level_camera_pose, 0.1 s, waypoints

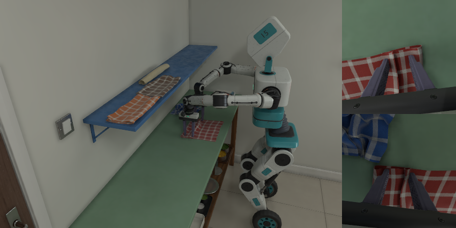R 178 983 1888, 0 100 0, 93 0 -36, 45. L 88 983 1657, 0 100 0, -93 0 36, 45. Base. Camera 999, -2 44 90, 100 4 0
R544746722500600500593500464045 L522746664500600500407500536045 B500500500

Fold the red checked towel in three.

R545745722500600500593500463035 L523745664500600500407500536026
